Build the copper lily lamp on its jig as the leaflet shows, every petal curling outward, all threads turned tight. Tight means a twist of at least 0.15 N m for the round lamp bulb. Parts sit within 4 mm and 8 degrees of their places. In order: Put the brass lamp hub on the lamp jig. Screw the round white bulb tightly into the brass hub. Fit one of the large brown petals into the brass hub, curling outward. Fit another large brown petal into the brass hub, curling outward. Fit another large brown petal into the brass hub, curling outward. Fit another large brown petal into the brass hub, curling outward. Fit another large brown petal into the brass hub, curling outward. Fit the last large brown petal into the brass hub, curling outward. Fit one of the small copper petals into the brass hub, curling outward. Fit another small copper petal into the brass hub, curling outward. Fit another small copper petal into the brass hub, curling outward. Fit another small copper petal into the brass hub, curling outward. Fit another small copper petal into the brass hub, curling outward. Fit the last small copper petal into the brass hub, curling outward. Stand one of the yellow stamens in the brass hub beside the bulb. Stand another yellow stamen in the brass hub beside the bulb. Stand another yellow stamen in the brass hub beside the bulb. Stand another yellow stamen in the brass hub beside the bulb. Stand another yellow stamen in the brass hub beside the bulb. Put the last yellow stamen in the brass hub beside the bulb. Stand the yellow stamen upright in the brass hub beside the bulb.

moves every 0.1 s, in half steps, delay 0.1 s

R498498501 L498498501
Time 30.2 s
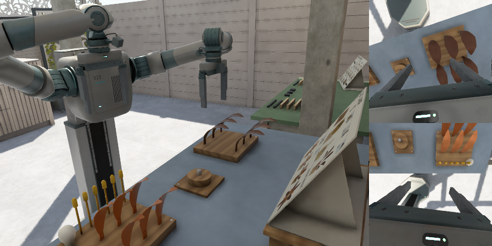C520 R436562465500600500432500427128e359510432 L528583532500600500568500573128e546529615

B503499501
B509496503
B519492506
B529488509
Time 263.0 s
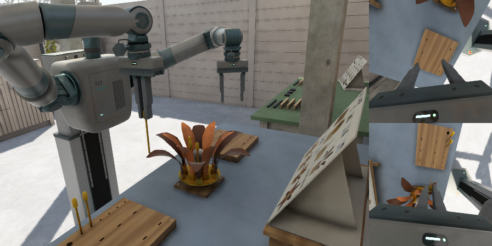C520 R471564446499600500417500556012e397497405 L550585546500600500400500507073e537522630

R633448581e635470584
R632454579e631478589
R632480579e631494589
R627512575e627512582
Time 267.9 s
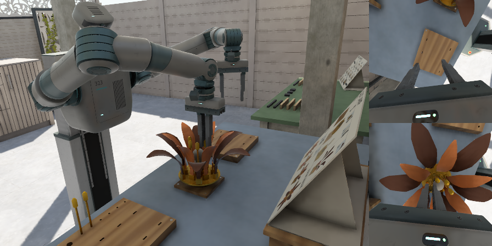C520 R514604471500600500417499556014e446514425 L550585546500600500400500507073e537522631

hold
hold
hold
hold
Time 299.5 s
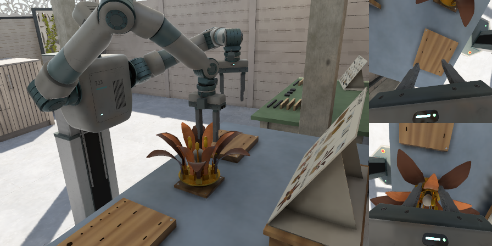C520 R518606490500600500583500444054e453490460 L550585546500600500400500507073e537522630

hold
R496498500500500500460
R496498500500500500460
R496498500500500500460
R497498499500500500490
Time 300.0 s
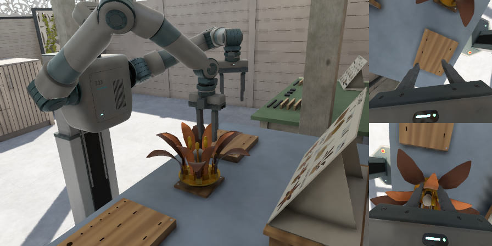C520 R517606490500600500583500444045e453490460 L550586546500600500400500507073e537522630

R497498499500500500490
R497498499500500500490
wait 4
R497474499 L497498499500500500460
R497448499 L497498499500500500460
R497410499 L497498499500500500460
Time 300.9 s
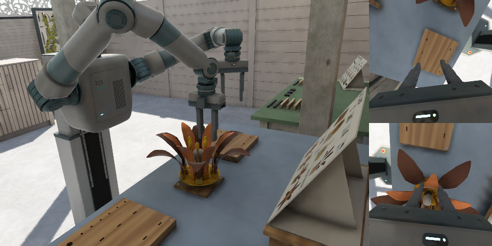C520 R517604490500600500583500444045e453489460 L550586546500600500400500507050e537522630

R496382500 L493496497498500501478
R495360499 L487498478495496508500
R495348499 L479500457488490519500
R489346490500500500500 L470502439478480534500
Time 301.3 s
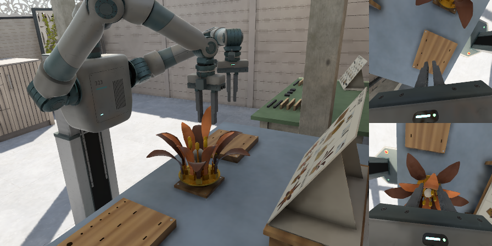C520 R517585490500600500583500444045e447482459 L549586545497600498400498506013e537522630

R479350477 L465504430470470551500
R460366454 L462504429466458560500
R440388428 L462504429465448566500
R423424404 L463504431470438567500e505556520
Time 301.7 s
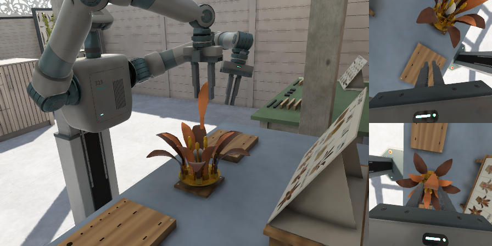C520 R514562485501600500583499444045e437474458 L544587534473594480405470492013e539527628

R411460388 L463506431475432567500e500554528
R403490379 L467508429483424564500e497548530
R402506377e411510402 L465514427487424559500e496546528
R402512377e410526393 L460528419492440545500e503536505
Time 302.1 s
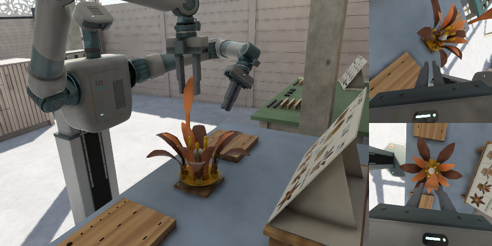C520 R500556467501600500583499444045e421470446 L538588522454576454431437465013e539536632

R402516377e411542383 L452544412494460529500e515528475
R404518376e407552385 L443560406498480515500
R403518374e406564386 L438570405
R404518376e405570396 L436578410
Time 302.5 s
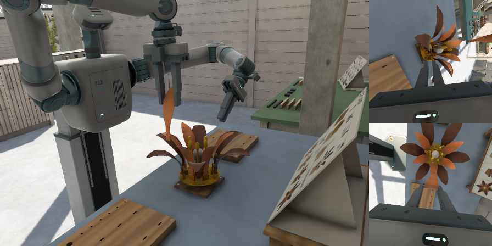C520 R485558447501600500583499444045e405475428 L531595508453567442452426454013e541541631

R403518379e403580402 L436578417
R406520384e407582411 L440574428
R413524391 L447566439
R426532409e431568444 L458552453
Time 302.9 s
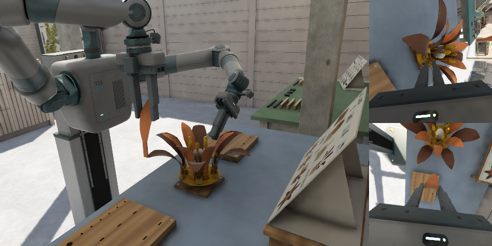C520 R470561427501600501583499444045e388487411 L522608495453566442453425453013e545544618

R444538431e449568451 L470538466
R465540458e473556463 L484522482
R483536480
R492524495
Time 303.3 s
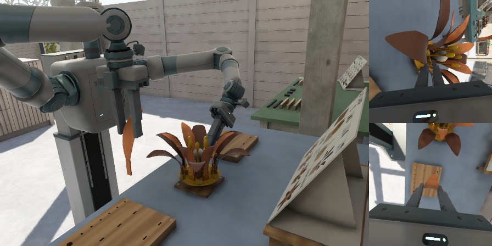C520 R461568416501600500583500444045e377498402 L517615489453566442452425453013e547547611

R497512502 L498500501
hold
hold
hold
hold
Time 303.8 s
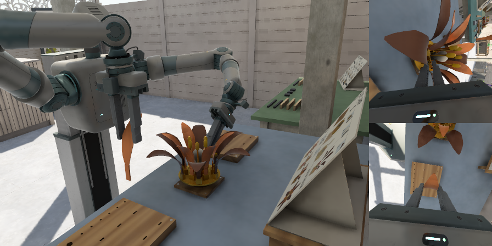C520 R461570415500600500583500444045e376500401 L517615489453566441452425453013e547547610

hold
R499498503
R500498504
hold
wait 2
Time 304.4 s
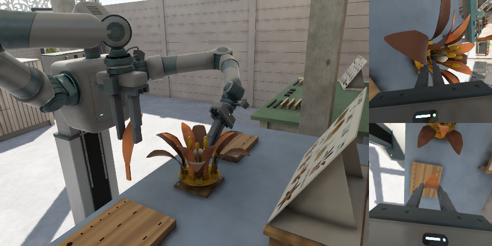C520 R461570416500600500583500444045e377500401 L517615489453566441452425453013e547547610

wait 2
L496500498
L495504496
L494506494
L491508494
L491508494
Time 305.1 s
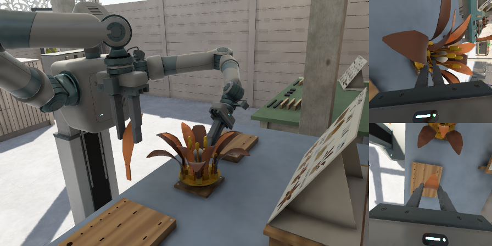C520 R461570416500600500583500444045e377500401 L517616488453566441452425453013e547547609

L490508492
L491508494
L493508492
L493508492
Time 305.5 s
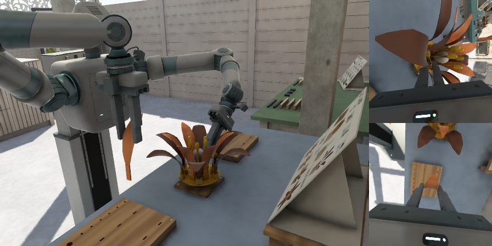C520 R461570416500600500583500444045e377500401 L515617487453566442452425453013e547548608

L490508492
L490508492
L490508492
L491508494
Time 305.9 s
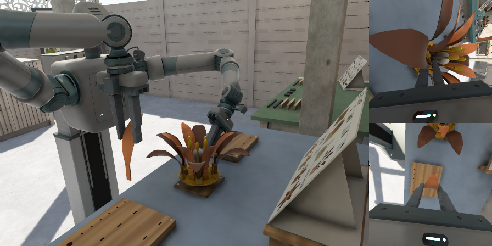C520 R461570416500600500583500444045e377500401 L514619485453566441452425453013e548548606

L491508494
L491510494
L491510494
L491510494
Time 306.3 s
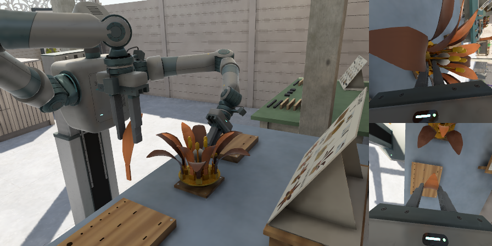C520 R461570416500600500583500444045e377500401 L513620484453566441452425453013e548549604

L490508492
L490508492
L491506494
hold
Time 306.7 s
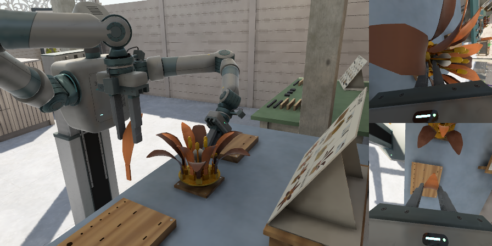C520 R461570416500600500583500444045e377500401 L512622482453566442452425453013e548550602

hold
hold
L498498501500500500487
hold
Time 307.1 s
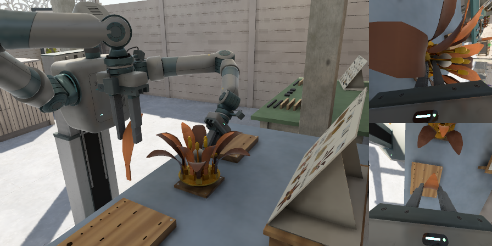C520 R461570416500600500583500444045e377500401 L511623482453566441452425453013e548550601

hold
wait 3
L499494503499498498500
L501490502497496499500
L502484503498494497500
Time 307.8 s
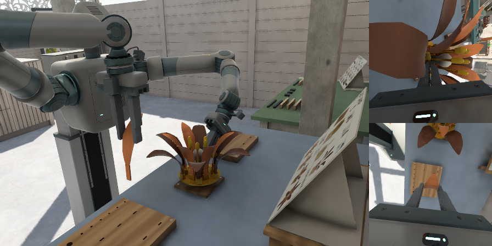C520 R461570416500600500583500444045e377500401 L511623482453566441453425453004e548550601

L500482504499494494500
L499480503500494488500
L498480504503494486500
L499476503504494484500
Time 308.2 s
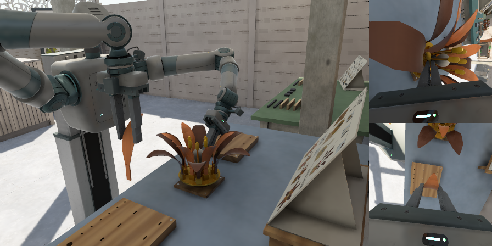C520 R461570416500600500583500444045e377500401 L512620482457567439452426452004e548546602

L499476505503494482500
L499476505502492480500
L500474507502492480500e484418482
L502472508499492479500e482424485
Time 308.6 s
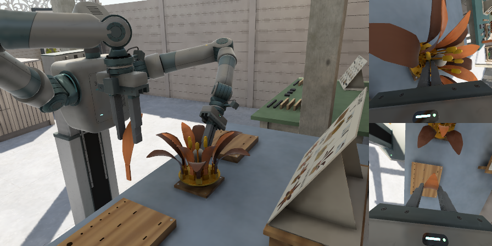C520 R461571416500600500583500444045e377500401 L512617482466572439447432449004e546533600

L502472508498494478500e482434490
L503472510493494476500e485452498
L503472510492496475500e493480516
L506472510489496474500e502514531
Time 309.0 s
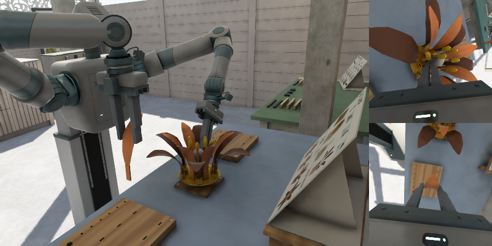C520 R461570416500600500583500444045e377500401 L513613483478575437441438448004e543521598

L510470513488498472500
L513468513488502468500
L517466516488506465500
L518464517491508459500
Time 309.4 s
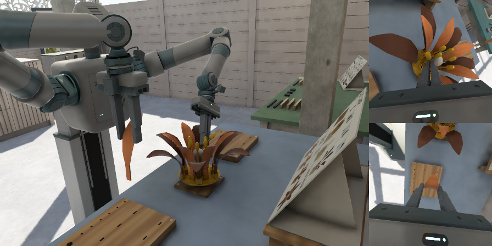C520 R461570416500600500583500444045e377500401 L514609485490573433432445450004e543523604

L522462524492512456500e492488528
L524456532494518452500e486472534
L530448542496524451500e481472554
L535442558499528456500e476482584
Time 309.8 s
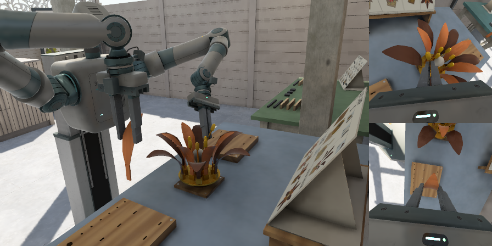C520 R461570416500600500583500444045e377500401 L518603488503571429418461458005e542523610

L541438568500532461500e470494605
L543436579500534469500e462502619
L542434582499534475500e455502623
L541432583501532478500e455516618
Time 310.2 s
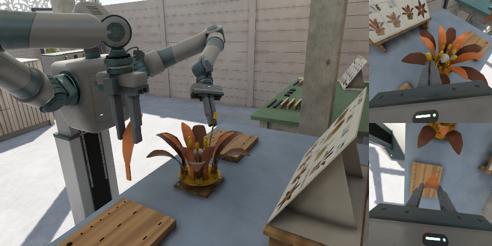C520 R461571416500600500583500444045e377500401 L524593499508569428405482473004e538521626

L538432582501530478500
L533436574500526481500
L528442565500522484500
L521454550501518486500
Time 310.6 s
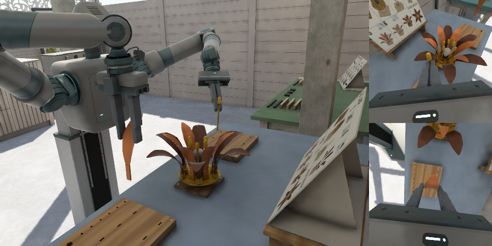C520 R461570416500600500583500444045e377500401 L531583512503568427401494489004e530524645

L513466537501514490500
L506482522500508493500
hold
hold
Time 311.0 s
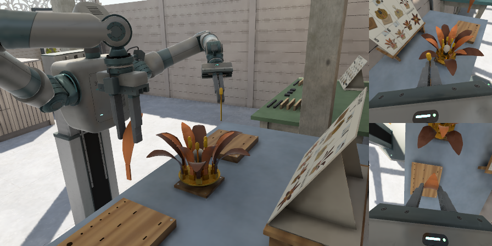C520 R461570416500600500583500444045e377500401 L534577519502568427400500498004e526527653

hold
hold
R511488519
R527478540
R550464568
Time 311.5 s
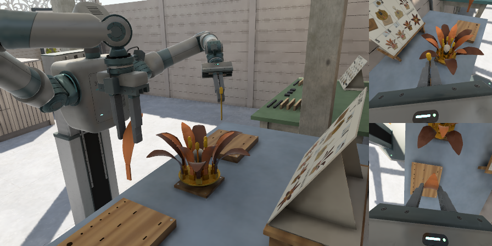C520 R462570416500600500583500444045e377500401 L534576519502568427400501498004e526528653

R566454591
R577452605
R583452614502500499500e600448557
R585460617e601452563
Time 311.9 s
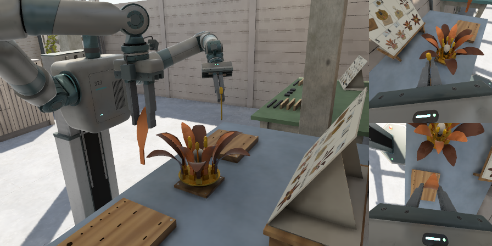C520 R471564429500600500583500444045e389493407 L534576519502568427400501498004e526528653

R586464619502500496500e603458566 L497496499
R587472620e605466570
R588478622e607472573
R587486620e607480576
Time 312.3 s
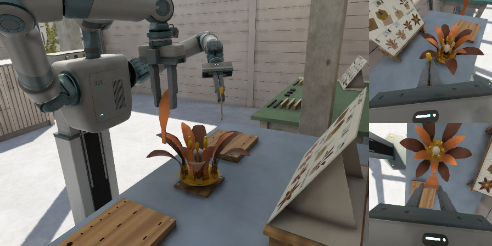C520 R486558448501600500583500444045e406485417 L534576519502568427400501498004e526527653

R589492619503500498500e607488580
R589496619
R589500619502498496500
R585516617
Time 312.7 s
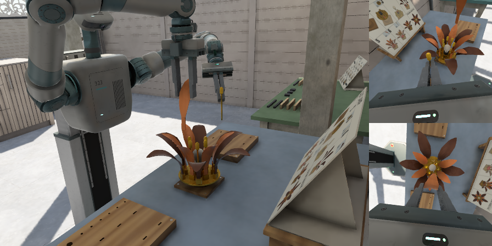C520 R501556468501600501583500444045e423482431 L534576519502568427400501498004e526528653

R577536608
R559574581
R539606553
R517630525
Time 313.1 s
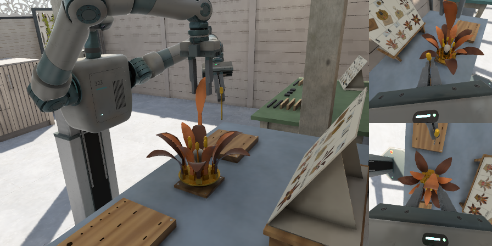C520 R514561486501600501583499445045e438484444 L534576519502568427400501498004e526527653

R505636509
R497626502502500499500
R496608500 L496498500
R496582500
